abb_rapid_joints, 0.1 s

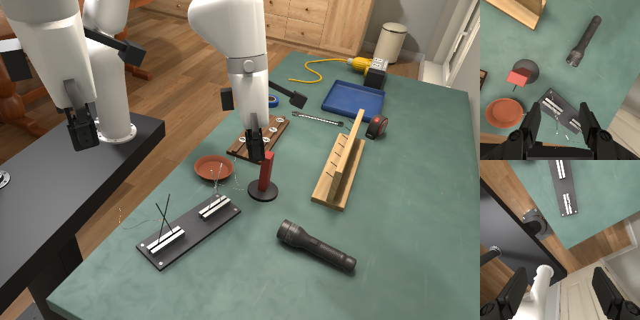R joints 46 -23 -13 110 -2 90 -17, 369 -142 321, -1 6 -100, 78 -62 -4, 89. L joints 133 -17 -103 110 -19 50 59, 573 97 184, 24 -17 -95, 34 -91 25, 57. Camera 699 -477 601, -20 76 -62, 95 31 8
T_ROB_R: MoveAbsJ [46.3,-22.5,-12.7,110.2,-2.0,90.4,-17.0], vmax, fine, tool0;
T_ROB_R: g_MoveTo 89.0;
T_ROB_L: MoveAbsJ [132.7,-17.2,-103.0,110.2,-18.7,49.6,58.6], vmax, fine, tool0;
T_ROB_L: g_MoveTo 56.6;

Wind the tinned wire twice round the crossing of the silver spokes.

T_ROB_R: MoveAbsJ [46.3,-22.5,-12.7,110.1,-2.0,90.3,-16.9], vmax, fine, tool0;
T_ROB_L: MoveAbsJ [102.2,-15.9,-74.6,119.7,-16.3,39.8,56.9], vmax, fine, tool0;
T_ROB_L: g_MoveTo 88.6;
